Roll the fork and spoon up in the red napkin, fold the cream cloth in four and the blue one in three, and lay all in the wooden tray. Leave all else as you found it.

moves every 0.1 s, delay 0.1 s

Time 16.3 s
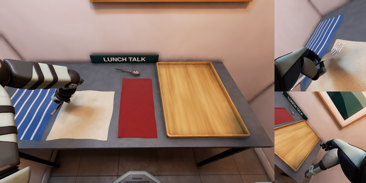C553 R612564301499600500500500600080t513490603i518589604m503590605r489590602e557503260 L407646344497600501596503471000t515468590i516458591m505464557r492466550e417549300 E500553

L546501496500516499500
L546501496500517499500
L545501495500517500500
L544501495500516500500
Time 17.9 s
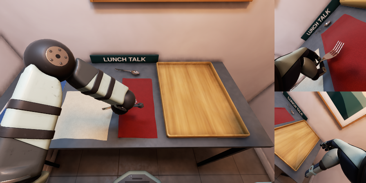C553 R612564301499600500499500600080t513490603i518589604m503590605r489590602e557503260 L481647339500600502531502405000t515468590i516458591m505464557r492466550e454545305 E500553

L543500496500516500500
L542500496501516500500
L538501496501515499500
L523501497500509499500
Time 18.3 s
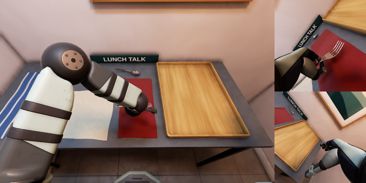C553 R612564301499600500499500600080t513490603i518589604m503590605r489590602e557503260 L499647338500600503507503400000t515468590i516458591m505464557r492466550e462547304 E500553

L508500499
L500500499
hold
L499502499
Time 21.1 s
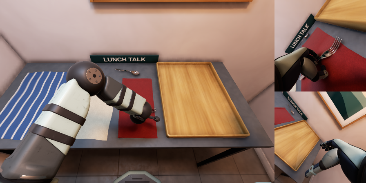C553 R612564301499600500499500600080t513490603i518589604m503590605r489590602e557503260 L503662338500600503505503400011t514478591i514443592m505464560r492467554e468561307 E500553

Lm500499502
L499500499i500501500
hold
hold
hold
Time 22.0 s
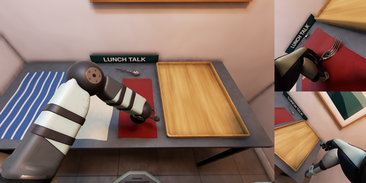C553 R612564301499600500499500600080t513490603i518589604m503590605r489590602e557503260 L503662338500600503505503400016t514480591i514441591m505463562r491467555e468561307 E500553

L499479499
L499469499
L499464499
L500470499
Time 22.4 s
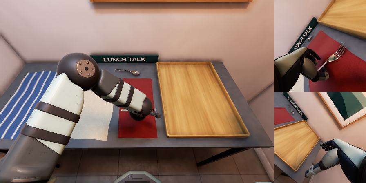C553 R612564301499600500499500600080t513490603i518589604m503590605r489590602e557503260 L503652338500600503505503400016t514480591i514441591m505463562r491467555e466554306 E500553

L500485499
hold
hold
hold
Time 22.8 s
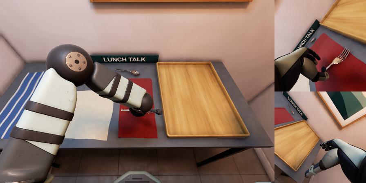C553 R612564301499600500499500600080t513490603i518589604m503590605r489590602e557503260 L503646338500600503505503400016t514480591i514441591m505463562r491467555e464548304 E500553

B503498500
B513494500
B527488501
L501502503 B538482502
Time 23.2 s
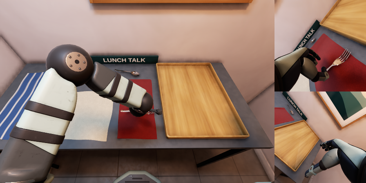C552 R612563302499600500500500600080t513490603i518589604m503590605r489590602e557503261 L504645339500600504505504400016t514480591i514441591m505463562r491467555e464548305 E500553

B542480502
B540481501
B531485501
L498498495500500500500 B518491501
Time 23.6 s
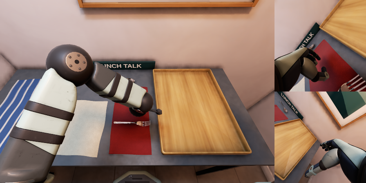C553 R612564301499600499499501600080t513490603i518589604m503590605r489590602e555503257 L503646337500600503505503400016t514480591i514441591m505463562r491467555e463548301 E500553

hold
L497499496
hold
hold
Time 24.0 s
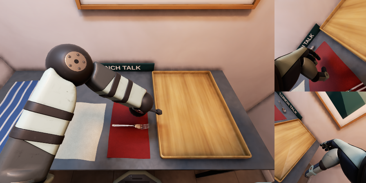C553 R612564301499600500499500600080t513490603i518589604m503590605r489590602e557503260 L503645338500600503505503400016t514480591i514441591m505463562r491467555e464547305 E500553

hold
hold
hold
hold
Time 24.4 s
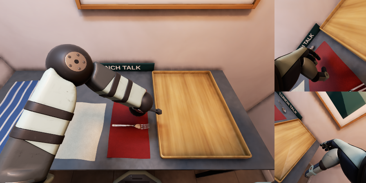C553 R612564301499600500499500600080t513490603i518589604m503590605r489590602e557503260 L503646338500600502505502400016t514480591i514441591m505463562r491467555e464548304 E500553

L492501515500502500500t500502500i500498500
L485501533500505500500
L478502544500507500500i500499500
L477501546501508500500
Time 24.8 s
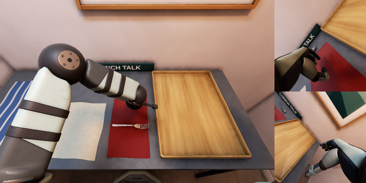C553 R612564301499600500499500600080t513490603i518589604m503590605r489590602e557503260 L499646346500600502501502400018t514482591i514439591m505463562r491467555e460548306 E500553

L477501547501508500500
L477501548501507500500
L477501548500507500500
L477501548500508500500
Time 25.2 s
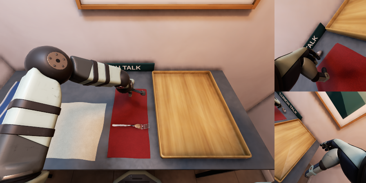C553 R612564301499600500499500600080t513490603i518589604m503590605r489590602e557503260 L490646367500600503490503401018t514482591i514439591m505463562r491467555e450551308 E500553

L477501547501508500500
L478501546501508500500
L479501544501507500500
L483501538501506500500
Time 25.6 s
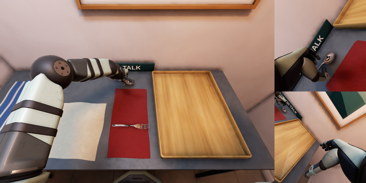C553 R612564301499600500499500600080t513490603i518589604m503590605r489590602e557503260 L481647386501600502479502402018t514482591i514439591m505463562r491467555e447559310 E500553

L489501523501504500500
hold
hold
L500499499
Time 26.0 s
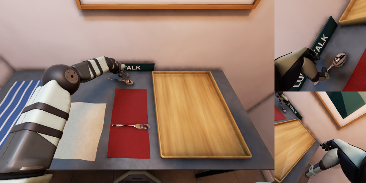C553 R612564301499600500499500600080t513490603i518589604m503590605r489590602e557503260 L477647395501600503474503404018t514482591i514439591m505463562r491467555e448567311 E500553

hold
hold
hold
hold
L500500498
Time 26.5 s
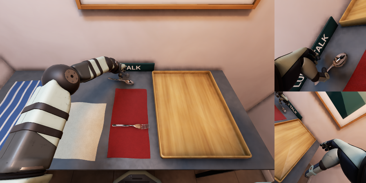C553 R612564301499600500499500600080t513490603i518589604m503590605r489590602e557503260 L477647395501600503474503403018t514482591i514439591m505463562r491467555e448567311 E500553

L500500498
hold
hold
L501517499500501500500
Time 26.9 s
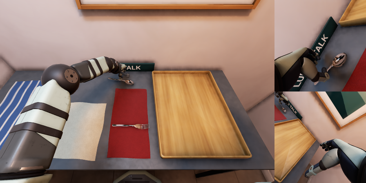C553 R612564301499600500499500600080t513490603i518589604m503590605r489590602e557503260 L477647395501600503474503403018t514482591i514439591m505463562r491467555e448567311 E500553

L503532498500502500500
L503535497
L501526499500501500500
L500522499
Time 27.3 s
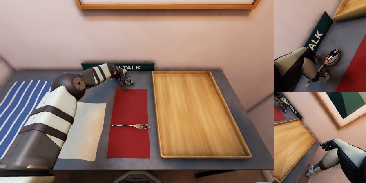C553 R612564301499600500499500600080t513490603i518589604m503590605r489590602e557503260 L478657394501600503472503404018t514482591i514439591m505463562r491467555e450575311 E500553

L500520499
L499512499
hold
hold
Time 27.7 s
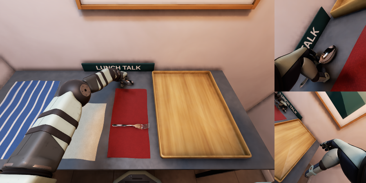C553 R612564301499600500499500600080t513490603i518589604m503590605r489590602e557503260 L478663395501600503472503404018t514482591i514439591m505464561r491467555e452582311 E500553

hold
Lm500500503
L499504498t500496500i500503500m500500502
L499502498t501495500i501505500
L499501498
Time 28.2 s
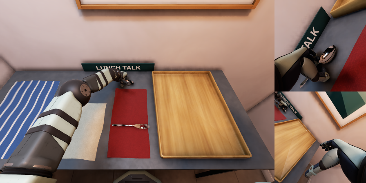C553 R612564301499600500499500600080t513490603i518589604m503590605r489590602e557503260 L478663395501600503472503404016t514481591i514441591m505464561r491467555e452582311 E500553

Li501505500
Lt500498500i500505500
Lt500498500i500505500
Lt500497500i500505500
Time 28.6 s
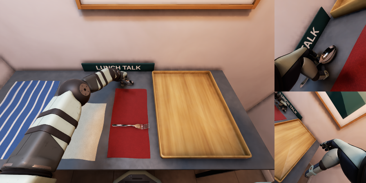C553 R612564301499600500499500600080t513490603i518589604m503590605r489590602e557503260 L478663395501600503472503404009t514477591i515447591m505464561r491467555e452581311 E500553

Lt500497500i500505500
Lt500497500i500505500
Lt500497500i501505500
Lt500497500i501505500
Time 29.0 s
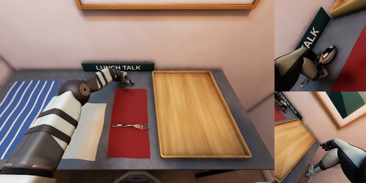C553 R612564301499600500499500600080t513490603i518589604m503590605r489590602e557503260 L478663395501600503472503404002t514473591i515453592m505464561r491467555e452581311 E500553

Lt500496500i501504500
Lt500496500
Lt500495500
Lt500495500
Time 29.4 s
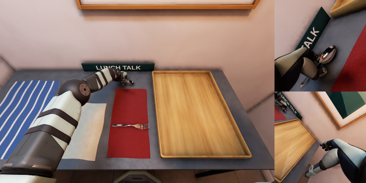C553 R612564301499600500499500600080t513490603i518589604m503590605r489590602e557503260 L478663395501600503472503404000t515469591i516457592m505464561r491467555e452581311 E500553

Lt500495499
L500499498t500499499i500502499
L500494498t500498498i500504498m500500499r500499499
L499489499m500500498r500500498
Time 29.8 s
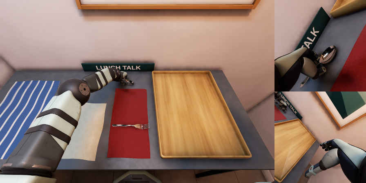C553 R612564301499600500499500600080t513490603i518589604m503590605r489590602e557503260 L478662394501600502472502404000t514467591i516457592m505464562r491467555e451581311 E500553

L499484500t501497498i501504498m500500497r500500497
L499479499m500500497
L500475499r500500498
L500472499i500502498m500500498r500499498
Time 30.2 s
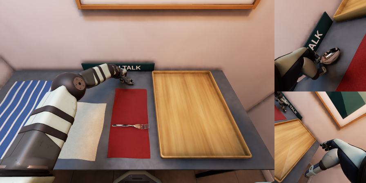C553 R612564301499600500499500600080t513490603i518589604m503590605r489590602e557503260 L478655394501600503472503404000t514467590i517458592m505464558r491466552e450575311 E500553

L500472499
L499478499e494485499
Lt500498499
L499498499
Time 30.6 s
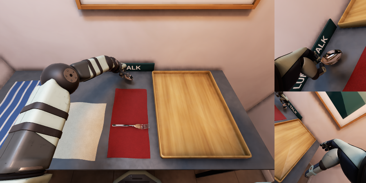C553 R612564301499600500499500600080t513490603i518589604m503590605r489590602e557503260 L478645394501600502472503404000t514467590i516458591m505464557r491465550e448566311 E500553

hold
hold
L503500484500498500500
L506500468500496500500
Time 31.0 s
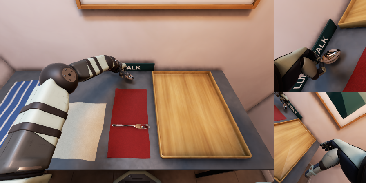C553 R612564301499600500499500600080t513490603i518589604m503590605r489590602e557503260 L478645394501600502472503404000t514467590i516458591m505464557r491465550e447566311 E500553

L508500458500495500500
L508501456500494500500
L508501457500494500500
L509502457500494500500
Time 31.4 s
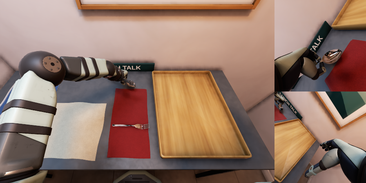C553 R612564301499600500499500600080t513490603i518589604m503590605r489590602e557503260 L482645377500600503480503402000t514467590i516458591m505464557r491465550e443555309 E500553

L509502457500494500500
L509501456499494499500
L509501456499495499500
L509501457499495500500
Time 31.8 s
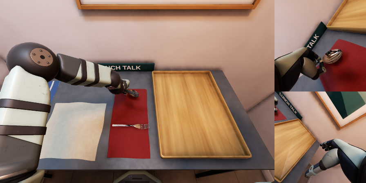C553 R612564301499600500499500600080t513490603i518589604m503590605r489590602e557503260 L486645360501600503488503401000t514467590i516458591m505464557r491465550e443548307 E500553

L509502456500494500500
L509501456500494500500e515496498
L509502456499495500500
L509502457499494500500
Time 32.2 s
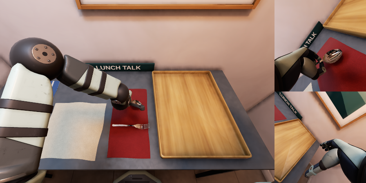C553 R612564301499600500500500600080t513490603i518589604m503590605r489590602e557503260 L489645342500600503496503400000t514467590i516458591m505464557r491465550e448545305 E500553

L509502456499494500500
L510502455500494500500
L509502456500494500500
L508501457499494500500
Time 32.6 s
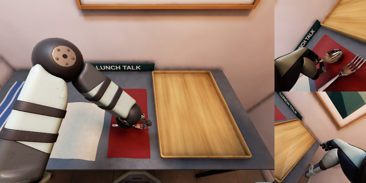C553 R612564301499600500499500600080t513490603i518589604m503590605r489590602e557503260 L493646324500600503504503400000t514467590i516458591m505464557r491465550e460544304 E500553

L508501458499494500500
L507502462500495500500
L504502476500497500500
L501501491
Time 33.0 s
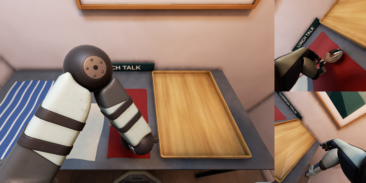C553 R612564301499600500499500600080t513490603i518589604m503590605r489590602e557503260 L496646308500600503511503401000t514467590i516458591m505464557r491465550e476544299 E500553

hold
hold
hold
hold
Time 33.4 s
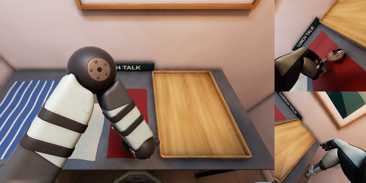C553 R612564301499600500499500600080t513490603i518589604m503590605r489590602e557503260 L496646308500600503512503401000t514467590i516458591m505464557r491465550e479545298 E500553

L496511499
L492521499e500523510
L493524499e500527511
L496520500e498524509
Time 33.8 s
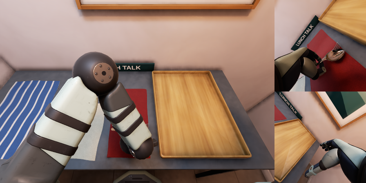C553 R612564301499600500499500600080t513490603i518589604m503590605r489590602e557503260 L495652308500600502512502401000t514467590i516458591m505464557r491465550e479549300 E500553

L498517499e501519505
L499515498e502516503
L500515499
L499515499
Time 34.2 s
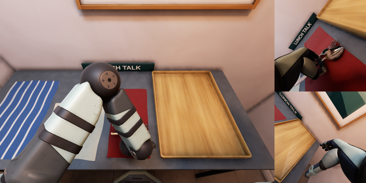C553 R612564301499600500500500600080t513490603i518589604m503590605r489590602e557503260 L494658308500600502512503401000t514467590i516458591m505464557r491465550e479557302 E500553

L499509500
L499504499
hold
hold
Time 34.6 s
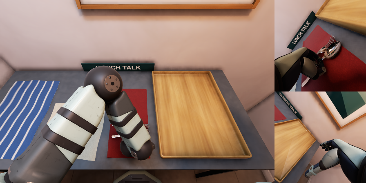C553 R612564301499600500499500600080t513490603i518589604m503590605r489590602e557503260 L494661308500600502512502401000t514467590i516458591m505464557r491465550e480561302 E500553

hold
hold
hold
L499501500
hold
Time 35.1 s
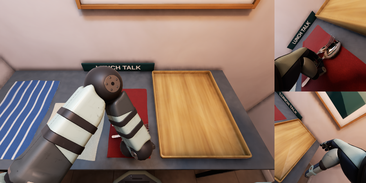C553 R612564301499600500499500600080t513490603i518589604m503590605r489590602e557503260 L494661308500600502512502401000t514467590i516458591m505464557r491465550e480561302 E500553

hold
hold
Lt500499499i500501499r500500501
Lt500505501i499494500m500500502r500500502
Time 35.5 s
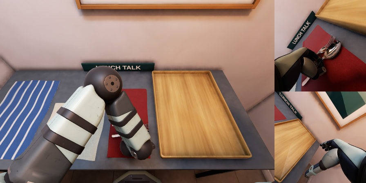C553 R612564301499600500499500600080t513490603i518589604m503590605r489590602e557503260 L494661308500600502512502401000t514467590i516458591m505464557r491465550e480561303 E500553

Lt500511501i498486501r500501504
Lt500513500i498484500r500501504
Lm500500502
Lm500500504
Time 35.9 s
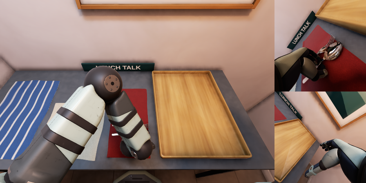C553 R612564301499600500499500600080t513490603i518589604m503590605r489590602e557503260 L494661308500600502512502401008t514476591i515446592m505464559r491466554e480561303 E500553

hold
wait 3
L499500499
hold
L500499499
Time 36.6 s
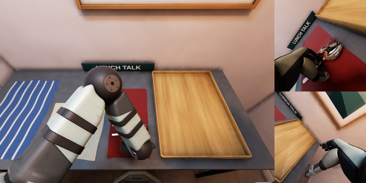C553 R612564301499600500499500600080t513490603i518589604m503590605r489590602e557503260 L494661308500600502512502401016t514480590i514440591m505464563r491466555e480561303 E500553

L500497499
L499489499
L499479499
L499470499
